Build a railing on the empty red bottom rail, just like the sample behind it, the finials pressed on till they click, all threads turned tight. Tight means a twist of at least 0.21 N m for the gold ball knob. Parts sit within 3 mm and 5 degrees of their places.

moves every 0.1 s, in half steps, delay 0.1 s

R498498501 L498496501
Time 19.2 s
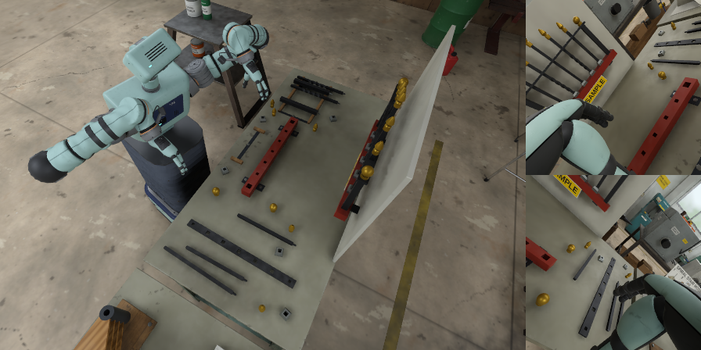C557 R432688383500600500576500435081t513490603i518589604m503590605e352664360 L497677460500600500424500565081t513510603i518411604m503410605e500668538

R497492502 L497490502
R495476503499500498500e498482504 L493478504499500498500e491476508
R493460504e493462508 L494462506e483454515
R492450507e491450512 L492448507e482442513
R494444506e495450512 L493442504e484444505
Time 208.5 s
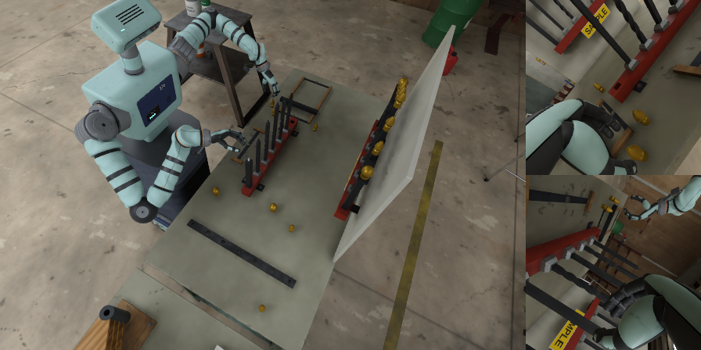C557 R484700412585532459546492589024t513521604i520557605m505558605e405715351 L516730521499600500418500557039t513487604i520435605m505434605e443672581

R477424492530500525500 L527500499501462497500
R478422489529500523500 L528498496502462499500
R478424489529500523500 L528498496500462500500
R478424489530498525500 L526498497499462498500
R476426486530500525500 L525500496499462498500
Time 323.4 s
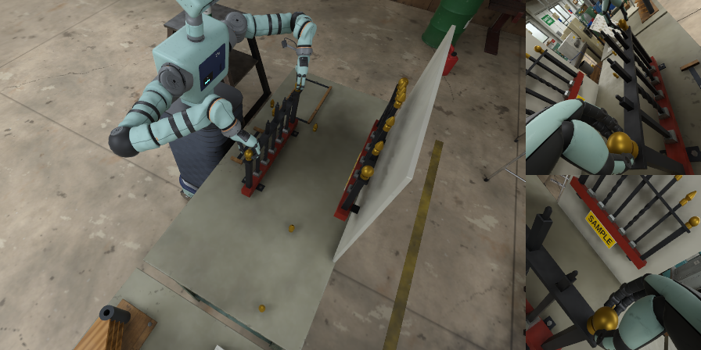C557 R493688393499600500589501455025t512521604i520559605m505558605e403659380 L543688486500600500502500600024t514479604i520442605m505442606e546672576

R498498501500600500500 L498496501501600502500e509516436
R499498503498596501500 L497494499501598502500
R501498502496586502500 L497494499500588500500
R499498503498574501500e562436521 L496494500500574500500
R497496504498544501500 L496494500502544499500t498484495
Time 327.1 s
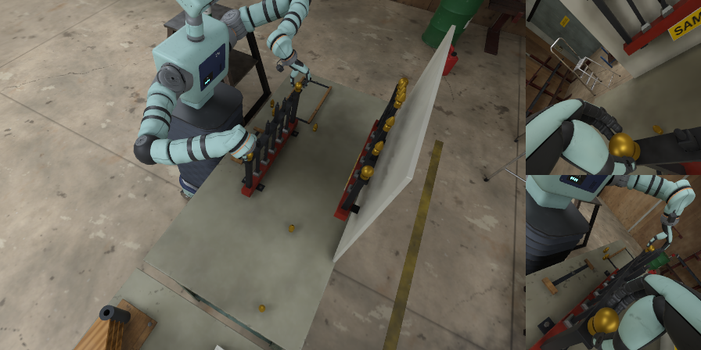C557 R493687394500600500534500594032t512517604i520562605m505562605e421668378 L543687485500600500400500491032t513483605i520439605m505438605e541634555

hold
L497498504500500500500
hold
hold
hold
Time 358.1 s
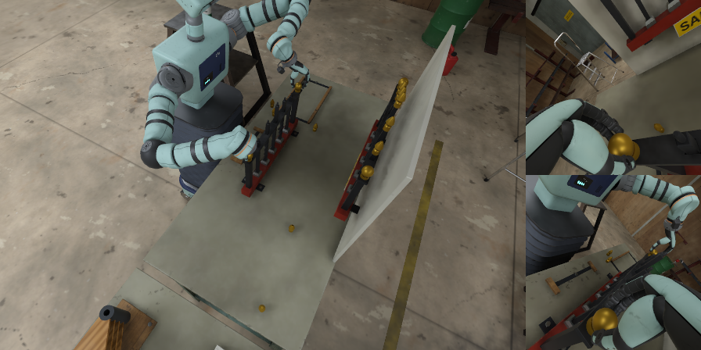C557 R493688393500600500533500594027t513519605i521558606m505558606e422671378 L543688485500600501400500490027t513482605i520442606m505442606e541633554

R497496504500554500500t502518495i498492498m500493497 L497498504498554501500t501483496i499509497m500507497e524560548
R497496504500576500500t502518495i498492498m500492497 L497498504498576501500t501483495i499509497
R499496503500592500500t502518495i498490498m500491497 L500498504500592500500t501482495i499511497m500509497
R499496503500598500500i499490497 L500498504500598500500
R499496503499598498500 L500498504498600501500e503588564
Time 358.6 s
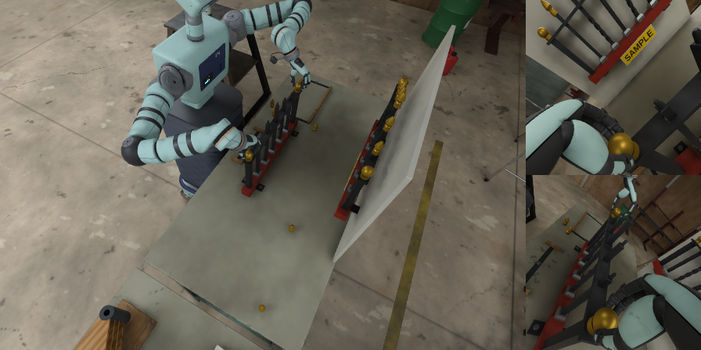C557 R493688393499600500588501547025t512521605i520558606m506558605e405665379 L543688485500600501420499561025t513480604i521443606m505442605e546653571

R497496504499598498500 L500498504498600501500
R497496504500598500500 L501498502497598499500
R498498501500598500500 L501498502497598499500
R498498501500598500500 L501498502498598501500e503554489
R498498501500600500500 L499500503498600501500
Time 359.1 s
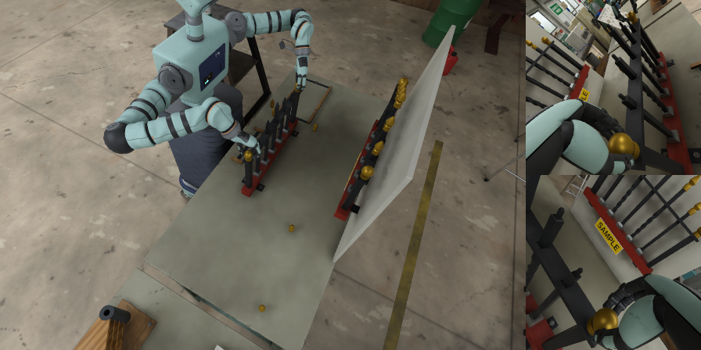C557 R493688393499600501590501457024t512521605i521557605m506558605e402656381 L543688486501600500502500600025t513480604i521443606m505442605e546670577

R498498501497598499500t504518495m499491497 L498500501500600500500
R498498501498598501500 L498498501500598500500
R499498503498598501500 L498498501501596502500
R499498503496588502500 L498498501501590502500
R501496502496572502500e561438519 L497498499500576500500
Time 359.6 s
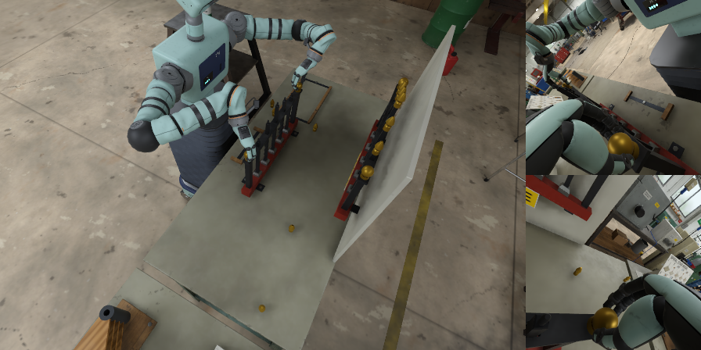C557 R493688393500600501529501404024t513521605i521557605m505558605e418652380 L544688486500600500576500566025t513480604i521443606m505442605e548674566

R498496501498544501500 L497498499500544500500
hold
hold
hold
hold
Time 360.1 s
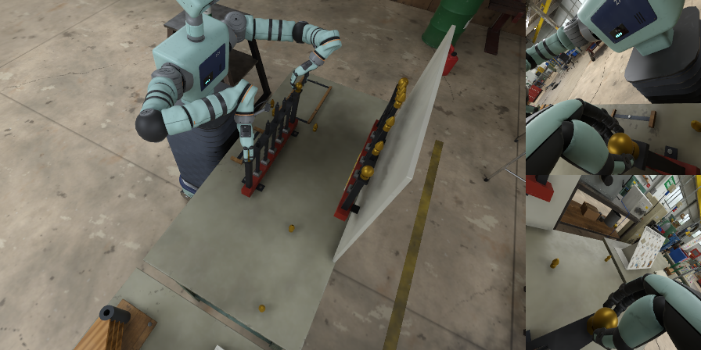C557 R493688393500600500502500400024t513521605i521557605m505558605e426644383 L543688486500600500590500543025t513480604i521443606m505442605e549672558

hold
hold
R498498501 L496498502
hold
L498498501
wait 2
Rt501509498i499495499m500496499 Lt500491498i499505499m500504499
R498498501500494500500t500501500i500499500m500499500e496496500 L498498501500494500500t499500500i500501500m500501500
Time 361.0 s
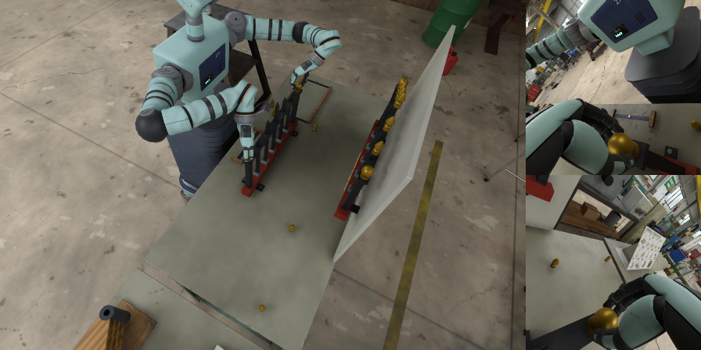C557 R494688393500600500502500400024t513521605i521557605m505558605e426644383 L543688486500600500590500543025t513480604i521443606m505442605e549672558

R498498501500472500500t500499500i500501500m500501500e480504497 L498498501500472500500t500501500i500499500m500499500
R496498502500448500500t500499500i500502500m500502500 L498498501500448500500t500501500i500498500m500498500
R496498502500426500500t500499500i500502500m500503500 L496498502500426500500t501501500i500497500m500498500e495520549
R496498502502410499500t499498500i500503500m500503500e425538491 L496496502500408500500t501502500i500497500m500497500
R496498502502402499500t499497500 L498496501500402500500t501502500
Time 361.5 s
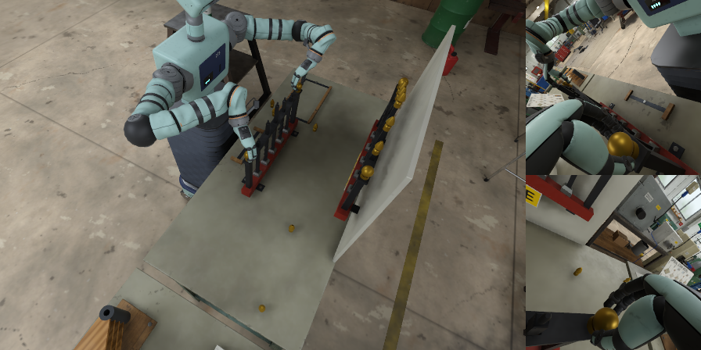C557 R494688393499600501546501411030t514518605i521560606m505561605e417647381 L543689486500600501562499579030t513483605i521440606m505440606e548674565

R496498500499398498500 L498498501499400498500t500501500i500498500
R498496501501398497500t500499500 L499498503497400499500i499499500
R500496500501400497500i499500500 L499496503497402499500t499499500
R502496499501400497500 L498498501500402500500e499452503
R502496499502400499500 L498498501500400500500
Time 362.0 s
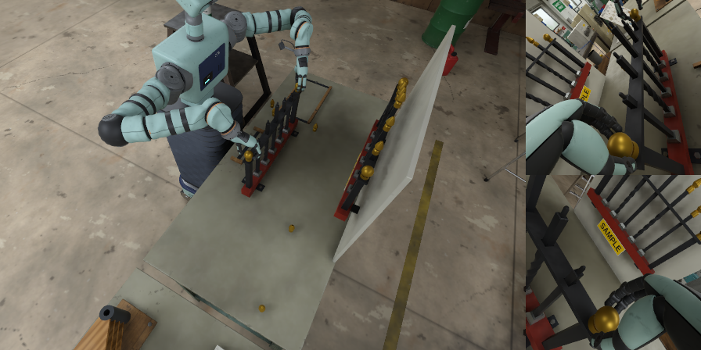C557 R493688393499600499599501487034t513516605i520562606m505562605e399650383 L543689486500600501472499596033t513484605i520438606m505438606e546666578

R499498498502402499500t500501500 L500496500498400501500
R500498500504400498500 L500496500498400501500
R499496503502400499500 L498496501500400500500
R499498503500406500500m501499500 L496496502501404497500
R499498503500432500500 L499496503501430497500
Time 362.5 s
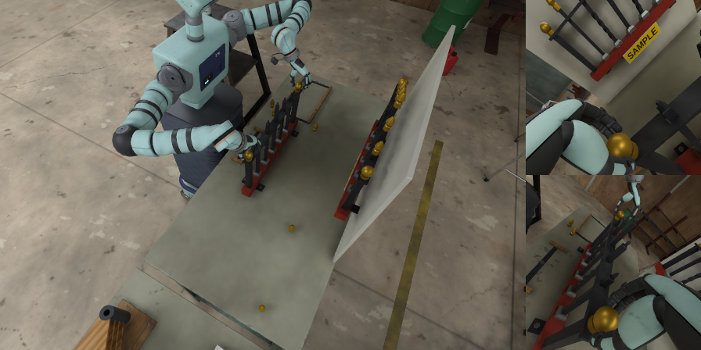C557 R493688393500600499569500572033t513517605i520562606m505562605e406657380 L543689485499600500406500533033t513483605i520438606m505438606e546648567

R498496505500460500500 L499494503502460499500
R499496507501472502500 L496496505503474501500e495482473
R498496505499476503500 L496496505500476500500
R499496507498476501500e538530498 L499498503500476500500
R501496506498476501500e557586501 L501498502500476500500
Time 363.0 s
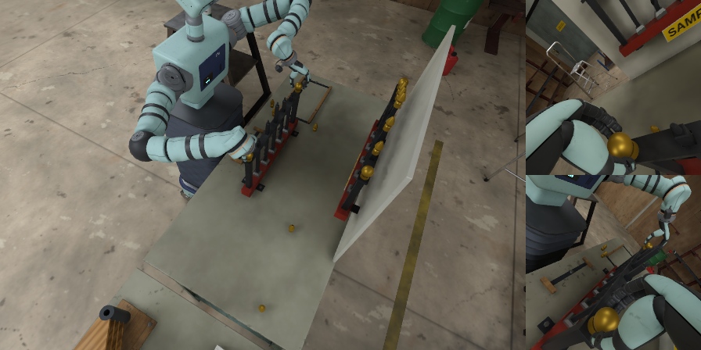C557 R493688393500600500538500592033t513517605i520562606m506561605e417662379 L543688485500600500400500496033t513483605i520438606m505438606e543637556

R500502500500486500500e548586504 L498498501500484500500
Rt500501499
L497496504
hold
hold
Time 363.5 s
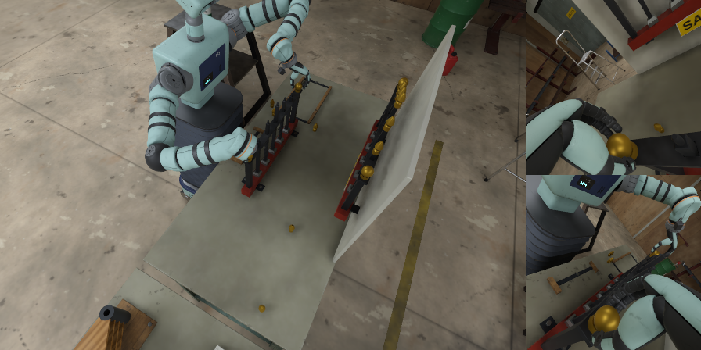C557 R494689393500600500530500595032t513517604i520562606m506561605e424675379 L543689485500600500401500487033t513483605i520438606m505438606e541634553

hold
R498496501500502500500t499504500i500494500m500495500 L501498502500502500500t500494500i500507500m500506500
Re497490499 L499498503500504500500
R498496501500504500500i500494500m500499500 L497498504500504500500t500498500i500507500m500506500
R497496504500508500500t500503500i500498499m500498499 L499498503500508500500t500496499i500503499m500503499
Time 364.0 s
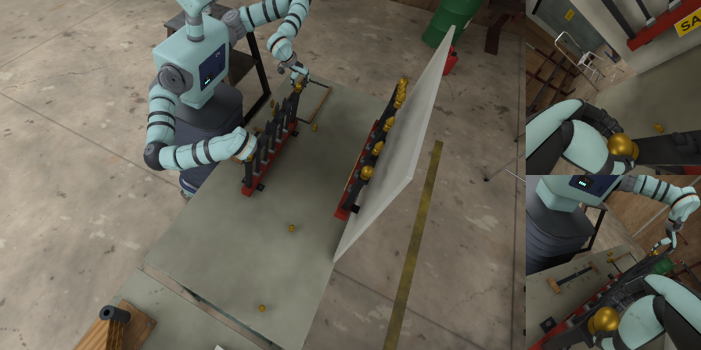C557 R493689393500600500531500595028t513519604i520559606m506559606e423674379 L543689485500600500401500489027t513481605i520442606m505441606e541634554

R497496504500530500500t501509498i499495498m499494498 L499498503500530500500t501489497i499506498m500505497
R498496501500556500500t502516496i499493498m499492497 L497498504500556500500t501482495i499508497m500507496
R497496504500576500500t503516496i499492498m499492497 L497498504498576501500t501481495i499509497m500508497
R497494504498592501500t503516496i499491498m500491497e464496501 L497496504498592501500t500483495e521594573
R497494504499598498500e432472505 L498496505500598500500
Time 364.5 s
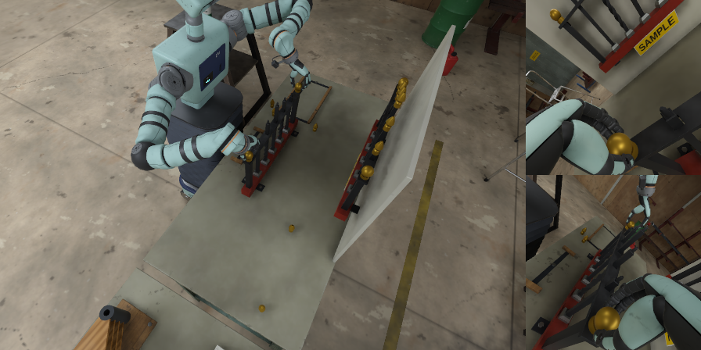C557 R493689393499600500572501570025t512520604i520558605m505558605e414673378 L543689485499600501407499536025t513480604i521443605m505442605e545644563

R497496504500600496500t502516496 L500496504499598498500
R496494502499598498500 L500496504497598499500
R498494501500598500500 L502496504498600501500
R499494503500600500500 L502496504498600501500e499562507
R499494503499600498500 L501496502498598501500
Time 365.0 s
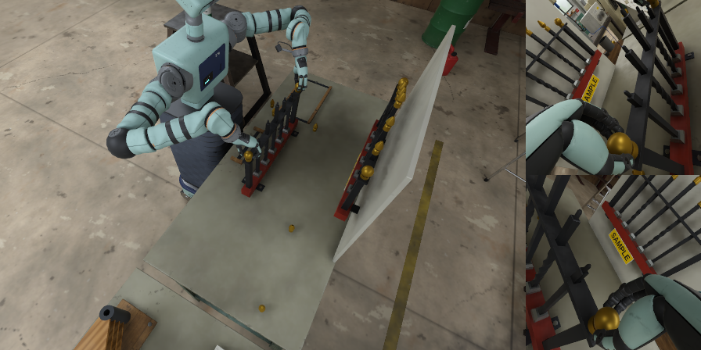C557 R493689393499600500598501483025t513520604i521558605m506558605e400661380 L543689486501600501474499597025t513480604i521443605m505442605e546665578

R498494501499598498500 L500496500499598503500
R498494501499598498500 L498496501501600502500
R498494501498600501500 L498496501500600500500
R499494503498598501500 L498496501498598501500
R499494503496588502500e578444514 L497496499499590503500
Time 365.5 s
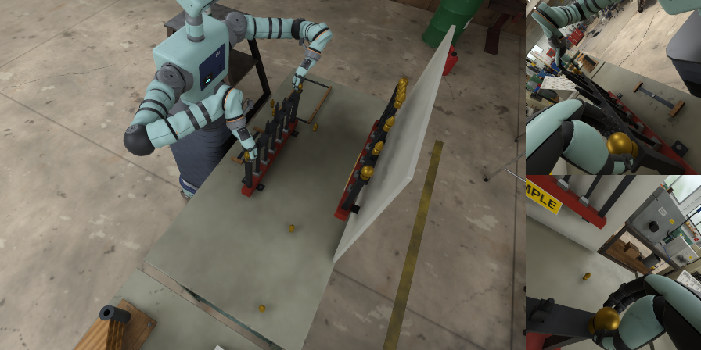C557 R493689393500600502544502410025t512520604i521557605m506558605e415656379 L544689486501600500563500578024t513479604i521443605m505442605e548674569

R499492503496574502500e562432521 L497494499500574500500
R496492502497544499500e532450517 L496494500502544499500
hold
hold
hold
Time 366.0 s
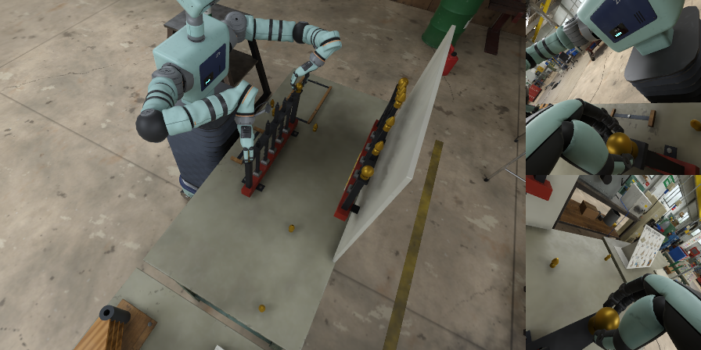C557 R494689393500600500501500400025t512520604i521557605m506558605e426644383 L544689486500600500590500543025t513480604i521443605m505442605e549672558

hold
hold
R496492502t504516496 L496494502
R496490502 L496492502
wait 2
Rt502513497i498493498m500494498 Lt500487497i499507499m500507498
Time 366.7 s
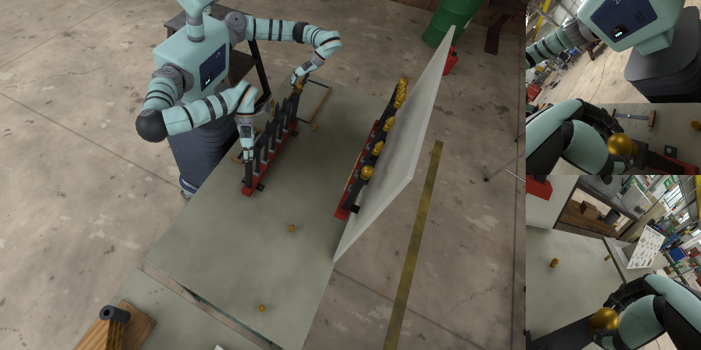C557 R493689393500600500501500400025t513520604i521558605m506558605e426644383 L544689486500600500590500543025t513480604i521443605m505442605e549672558

R496492502500496500500t500504499i499498499m500498499e501496502 L495492503498494501500t500496499i499502499m500502499
R496492502500476500500t500499500i500501500m500501500e486502499 L495492503500474500500t500501500i500499500m500499500
R497492504500454500500t500499500m500501500 L496494502500450500500t500501500m500499500
R496496505500432500500t500498500i500502500m500502500 L496496502500426500500t500501500i500498500m500498500e495520546
R496498502500418500500t500497500i500503500m500503500 L499498503500410500500t500502500i500498500m500497500
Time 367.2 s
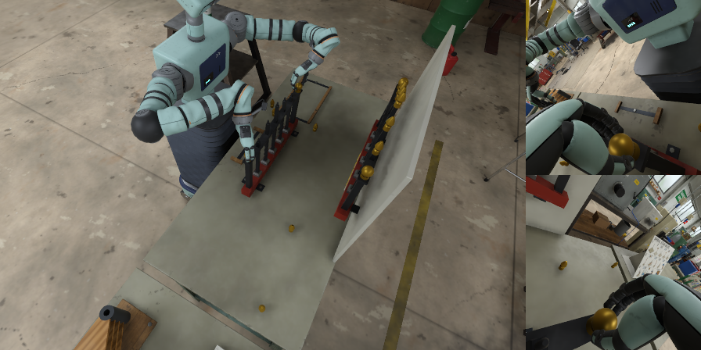C557 R493688393500600500519500402028t514519605i520559605m506559606e422645382 L543688486500600500580500560028t513482604i521442605m505440606e548673562

R498498501500412500500t500498500 L499498503500404500500m500498500
R498498501502410499500 L498498501499404498500t500501500i500498500
R498498501501410497500 L498498501497404499500
R498498501501410497500t499500500 L498496501498404501500i499499500
R498498501502410499500 L496496502500404500500e497452504
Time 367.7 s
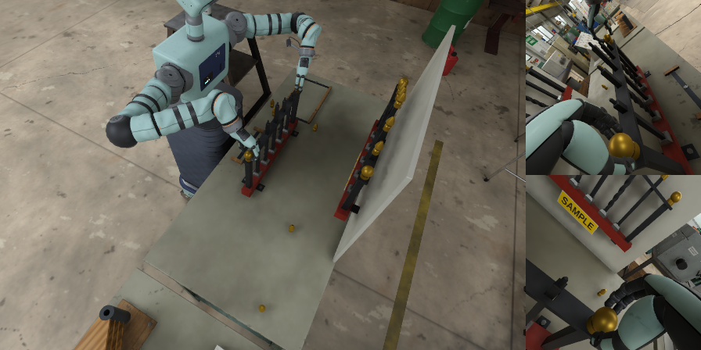C557 R493688393499600500585501448033t514517605i520562605m506562606e402650382 L543688486500600500502499600032t513483604i521439605m505438606e546669577

R500496500502412499500 L498496501500404500500
R500496500502412499500 L498496501499402498500
R500498500502412499500 L498496501499404498500
R500498500502420499500 L498496501500412500500
R498498501502434499500m500499500 L499496503500426500500
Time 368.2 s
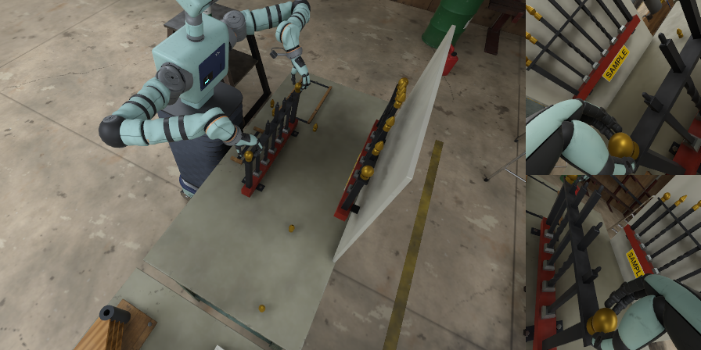C557 R493688393500600499593501537033t513516605i520562605m506562606e401653381 L543688485500600500417500556032t513483604i520439605m505438606e546649569

R497498504500460500500 L499496503499458498500
R498496505 L497496504500486500500
hold
hold
hold
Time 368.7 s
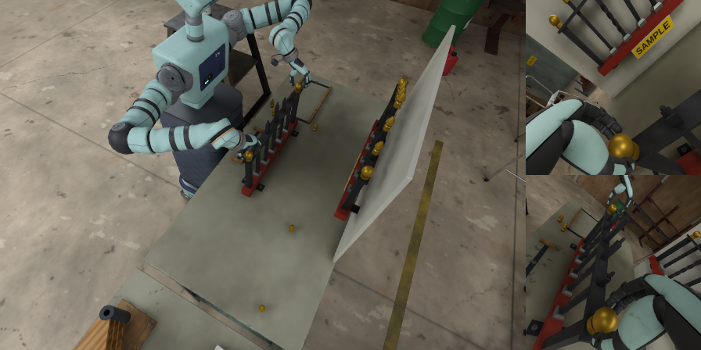C557 R493688393500600500581500558033t513516605i520562605m505561606e404655381 L543688485500600500405500531032t513483604i520439605m505438606e545644565

hold
R500500500 L500500500
R500502500
hold
L497498504
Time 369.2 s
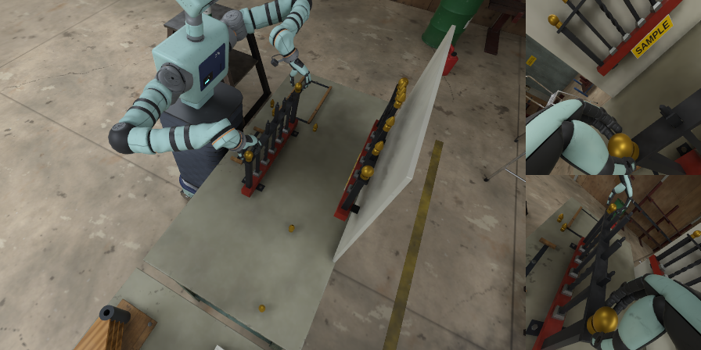C557 R493688393500600500581500558033t513516605i520562605m505561606e404655380 L543688485500600500405500532032t513483604i520439605m505438606e545645564

hold
hold
R499496503500502500500t500505500i500494500m500494500 Lt500495500i500505500m500506500
L499498503500502500500
R499496503500502500500t500505500i500494500m500494500 L499498503500504500500t500495500i500506500m500506499
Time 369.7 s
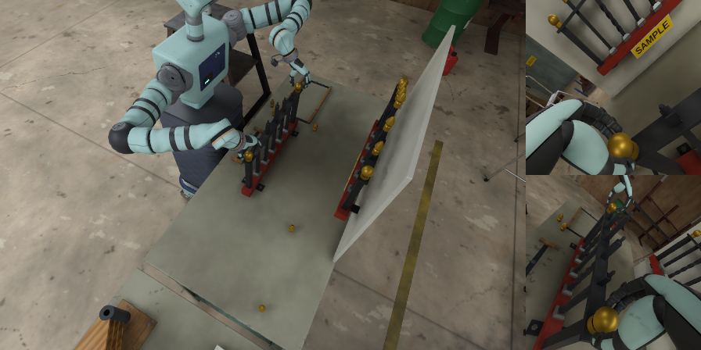C557 R493688393500600500582500558031t513517605i520561606m505560606e404655380 L543688485500600500405500532030t513482604i520440606m505439606e545645564

R497498504500508500500t500504499i499498499m500498499 L499496503500508500500t500497499i500502499m500502498
R496498502500528500500t501510498i499495499m500496498 L497498504500530500500t501490498i499504499m500505498e509536520
R496496502500548500500t502516496i498493498m499493497 L497498504500554500500t501484496i499507498m500507497
R497496504500568500500t502517496i499492498m499492497 L500498504500574500500t501484496m500508498
R499496503500582500500t502517496i499490498m499490497 L500498504500588500500t500484496i499508498m500509497
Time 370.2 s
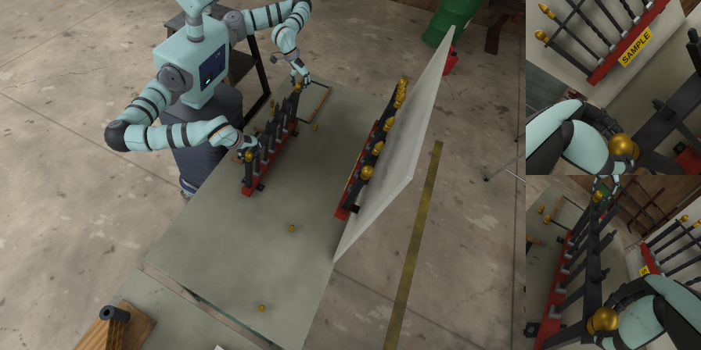C557 R493689393500600500592500539026t512520604i520558606m506558606e401653382 L543688485500600501415499553025t514480604i520442605m505442605e546651569

R499496503499586498500 L500498504498594501500
R499498503499588498500 L499500503498596501500
R499498503500588500500t503517495 L501500502498596501500t498485496i499509498e501560506
R499498503500588500500 L501500502498598501500
R499498503498588501500 L501500502500598500500
